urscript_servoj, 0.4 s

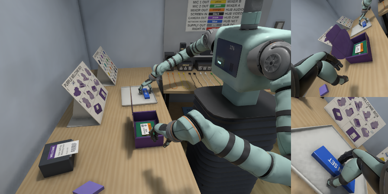R joints 0 67 -23 99 54 -38 36, 408 -434 17, 3 0 -100, 100 6 3, 58, tips 13 4 105, 18 74 105, 3 75 105. L joints 11 44 -4 117 93 -82 4, 417 232 156, 6 -19 -98, -66 73 -18, 27, tips 12 -19 105, 17 -59 105, 4 -59 105. Torso joints 297. Base. Camera 509 669 590, -8 -87 -48, -99 10 -2
servoj([0.0035, 1.1709, -0.4005, 1.7340, 0.9353, -0.6688, 0.6364]) # right
rq_move(73) # right
set_thumb([0.013, 0.004, 0.105]) # right
set_index([0.018, 0.074, 0.105]) # right
set_middle([0.003, 0.075, 0.105]) # right
servoj([0.1833, 0.7596, -0.0654, 2.0470, 1.6235, -1.4380, 0.0626]) # left
rq_move(170) # left
set_thumb([0.012, -0.019, 0.105]) # left
set_index([0.017, -0.059, 0.105]) # left
set_middle([0.004, -0.059, 0.105]) # left
set_torso([0.297])
set_base([0.000, 0.000, 0.0000])

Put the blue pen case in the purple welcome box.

servoj([0.0034, 1.1707, -0.3988, 1.7374, 0.9334, -0.6728, 0.6403]) # right
rq_move(88) # right
set_thumb([0.013, 0.008, 0.105]) # right
set_index([0.018, 0.069, 0.105]) # right
set_middle([0.004, 0.070, 0.105]) # right
rq_move(169) # left
set_index([0.018, -0.059, 0.105]) # left
set_middle([0.004, -0.059, 0.106]) # left
